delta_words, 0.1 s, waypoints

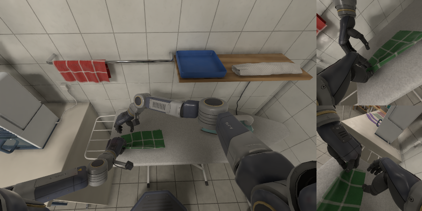R -182 637 347, 1 99 -14, -100 0 -4, 46, tips 15 17 124, 21 77 126, 4 77 125, -12 78 122, -28 80 109. L -188 672 262, 2 97 22, -7 22 -97, 0, tips 18 -44 122, 22 -56 126, 5 -49 124, -12 -44 120, -27 -53 109. Base. Camera 1583, 0 77 64, 100 0 0

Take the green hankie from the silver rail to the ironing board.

R right 1 tipaway 0 close 1t500500500l500500500 L left 5 down 7 near 7 tipnear 3 ccw 2t500479490i498518492m500505498r500499500l500501500 B499500500
